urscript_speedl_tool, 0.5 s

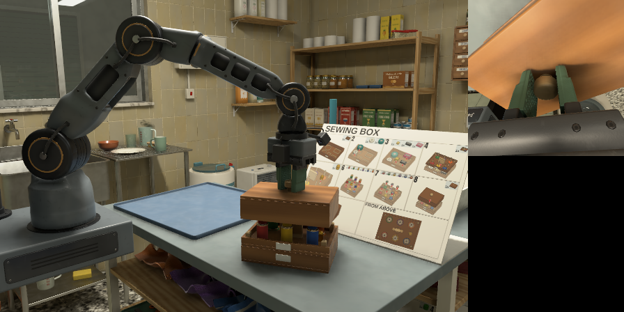R 122 217 874, -1 100 -1, 72 0 -70, 27. Base. Camera 381, 0 17 99, 100 2 0

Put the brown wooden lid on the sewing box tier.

speedl(in_tool([0.000, 0.001, 0.062, 0.00, 0.01, -0.01]), a=5)
rq_move(255)
set_base([0.000, 0.000, 0.000])
